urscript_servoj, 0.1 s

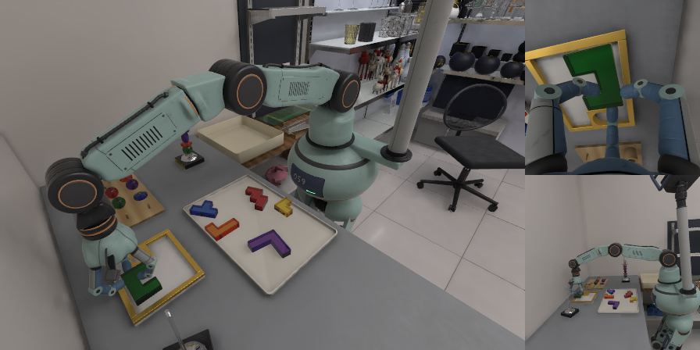R joints 1 67 40 4 70 38, 685 -3 47, -2 6 -100, 75 -65 -6, 30, tips 0 -27 133, 18 10 132, -19 11 132. Torso joints 310. Base. Camera 686 435 542, -55 -61 -57, -74 68 -2
servoj([0.0261, 1.1622, 0.6925, 0.0666, 1.2217, 0.6659])
rq_move(201)
set_thumb([0.000, -0.027, 0.133])
set_index([0.018, 0.010, 0.132])
set_middle([-0.019, 0.011, 0.132])
set_torso([0.310])
set_base([0.000, 0.000, 0.0000])

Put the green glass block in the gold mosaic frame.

servoj([0.0261, 1.1563, 0.7010, 0.0677, 1.2146, 0.6622])
rq_move(228)
set_thumb([0.000, -0.009, 0.122])
set_index([0.001, -0.004, 0.118])
set_middle([-0.001, -0.003, 0.118])
